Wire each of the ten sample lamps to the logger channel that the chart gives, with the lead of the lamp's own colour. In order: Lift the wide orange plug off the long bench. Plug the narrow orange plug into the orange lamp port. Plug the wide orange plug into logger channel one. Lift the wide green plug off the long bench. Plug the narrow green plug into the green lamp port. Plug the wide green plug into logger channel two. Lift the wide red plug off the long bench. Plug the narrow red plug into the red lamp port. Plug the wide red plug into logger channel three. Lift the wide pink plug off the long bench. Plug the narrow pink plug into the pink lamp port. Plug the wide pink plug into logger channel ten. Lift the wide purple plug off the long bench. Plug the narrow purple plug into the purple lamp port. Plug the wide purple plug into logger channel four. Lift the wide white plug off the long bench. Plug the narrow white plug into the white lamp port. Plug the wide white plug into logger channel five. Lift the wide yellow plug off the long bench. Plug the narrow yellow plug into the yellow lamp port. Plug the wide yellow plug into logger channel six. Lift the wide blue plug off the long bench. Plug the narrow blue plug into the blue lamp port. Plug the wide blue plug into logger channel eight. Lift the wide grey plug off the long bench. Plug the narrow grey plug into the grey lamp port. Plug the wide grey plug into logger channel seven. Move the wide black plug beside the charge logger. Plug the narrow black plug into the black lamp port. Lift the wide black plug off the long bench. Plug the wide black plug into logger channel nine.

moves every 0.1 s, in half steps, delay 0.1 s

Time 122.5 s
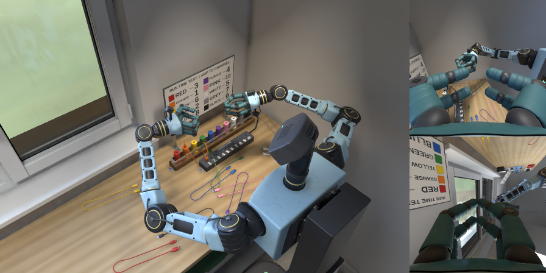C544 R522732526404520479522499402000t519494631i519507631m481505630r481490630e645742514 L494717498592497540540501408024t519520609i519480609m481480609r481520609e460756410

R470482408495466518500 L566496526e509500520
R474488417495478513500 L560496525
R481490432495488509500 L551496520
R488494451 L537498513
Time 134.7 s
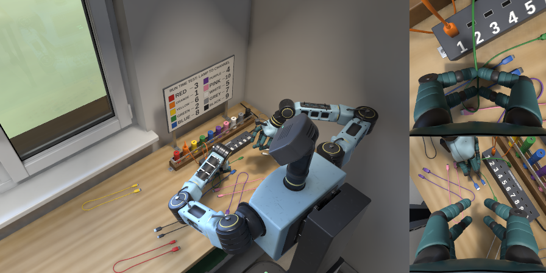C544 R557782521450586493486500599021t519481631i519519631m481518631r481481631e658735505 L512817513494594533598500518000t519506610i519492610m481492611r481508610e478767427

hold
hold
hold
hold
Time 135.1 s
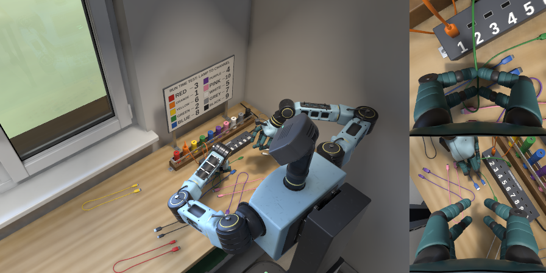C544 R557782521450586493486500599021t519481631i519519631m481518631r481481631e658735505 L512816513494594533598500518000t519506610i519492610m481492611r481508610e477766427

hold
hold
hold
hold
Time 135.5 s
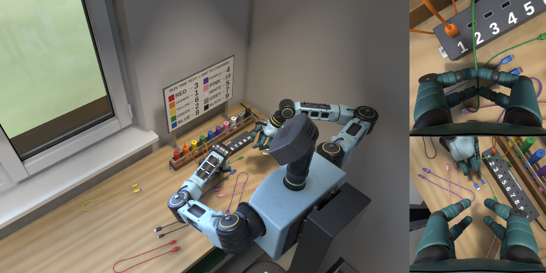C544 R557782521450586493486500599021t519481631i519519631m481518631r481481631e658735505 L512816513494594533598500518000t519506610i519492610m481492611r481508610e477765427

hold
L501494497
L501490497
L502482495503502501500
